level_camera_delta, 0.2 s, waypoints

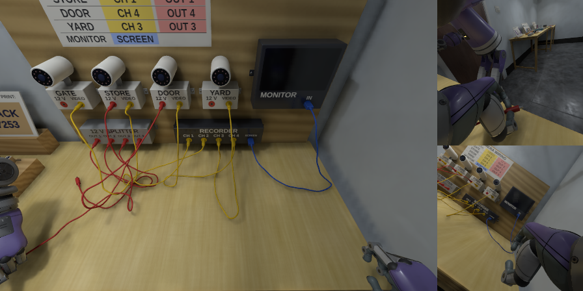R 299 434 108, -5 82 57, -7 -57 82, 12, tips 17 28 107, 17 67 108, 6 43 74, -10 40 66. L -479 488 111, -23 93 -30, -73 4 68, 1, tips 18 -34 106, 19 -56 108, 6 -45 63, -10 -43 56. Base. Head 0 43. Camera 515, 0 68 74, 100 0 0

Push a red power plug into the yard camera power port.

R500500500t500500500i500500500m500500500r500500500 L489498480499498499499t500496498i501505497m500500500r500501501 B500500500
